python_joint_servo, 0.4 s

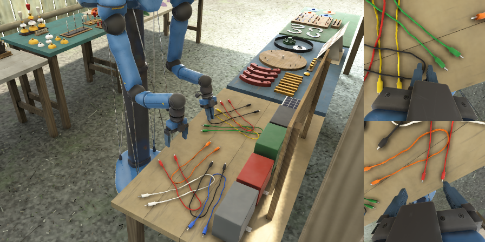R joints -6 20 94 0 -114 6, 543 -171 131, 0 0 -100, 0 -100 0, 94. L joints -2 -18 118 0 -80 -6, 400 203 38, 34 -1 -94, -14 -99 -4, 15. Torso joints 773. Base. Camera 1479 -924 1079, -63 53 -57, 62 78 4
right.servo_j([-0.096, 0.352, 1.638, 0.000, -1.991, 0.096])
right.gripper.move(0.094)
left.servo_j([-0.041, -0.311, 2.055, -0.003, -1.394, -0.108])
left.gripper.move(0.015)
torso.move(0.773)
base.move(0.000, 0.000, 0.000)

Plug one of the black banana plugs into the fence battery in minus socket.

left.servo_j([-0.045, -0.311, 2.069, -0.011, -1.404, -0.082])
left.gripper.move(0.030)
